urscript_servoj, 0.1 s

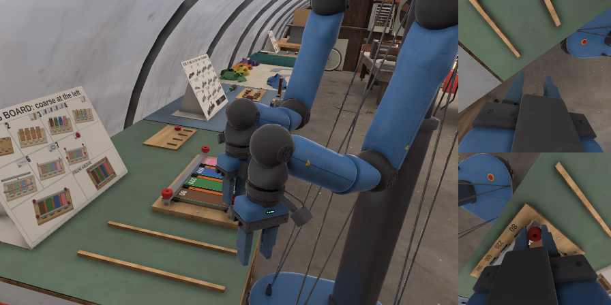R joints -40 18 90 0 -108 -71, 436 80 79, 1 0 -100, 93 36 1, 28. L joints 14 9 106 0 -113 -92, 468 315 95, 2 0 -100, -98 -22 -2, 42. Torso joints 709. Base. Camera 713 822 530, -30 -87 -38, -95 29 9
servoj([-0.6938, 0.3166, 1.5671, -0.0027, -1.8782, -1.2444]) # right
rq_move(178) # right
servoj([0.2498, 0.1536, 1.8447, 0.0000, -1.9807, -1.6018]) # left
rq_move(140) # left
set_torso([0.709])
set_base([0.000, 0.000, 0.0000])

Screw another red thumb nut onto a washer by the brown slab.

servoj([-0.6939, 0.3169, 1.5626, -0.0028, -1.8743, -1.2443]) # right
rq_move(199) # right
set_base([0.000, 0.000, -0.0002])
